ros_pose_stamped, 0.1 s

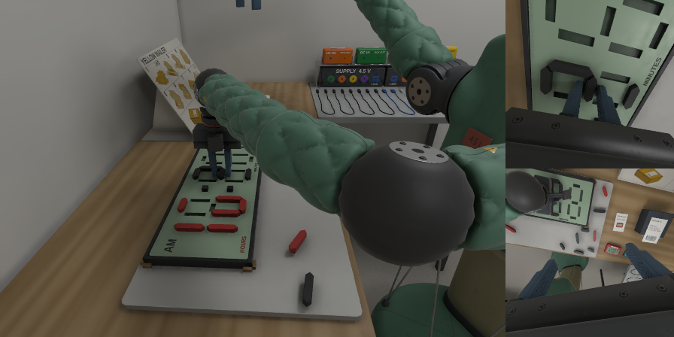R 555 -419 408, 0 0 -100, 0 -100 0, 110. L 683 -287 42, 0 0 -100, -92 40 1, 24. Camera 832 403 450, -28 -82 -50, -94 33 -3
right_pose: {position: {x: 0.5554, y: -0.4189, z: 0.4078}, orientation: {x: -1.000, y: 0.000, z: 0.001, w: 0.001}}
right_gripper: {position: 0.1100}
left_pose: {position: {x: 0.6830, y: -0.2868, z: 0.0416}, orientation: {x: 0.546, y: -0.838, z: -0.002, w: 0.002}}
left_gripper: {position: 0.0237}

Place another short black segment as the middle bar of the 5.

right_pose: {position: {x: 0.5553, y: -0.4187, z: 0.4081}, orientation: {x: -1.000, y: 0.000, z: 0.001, w: 0.001}}
left_pose: {position: {x: 0.6822, y: -0.2870, z: 0.0459}, orientation: {x: 0.547, y: -0.837, z: -0.002, w: 0.002}}
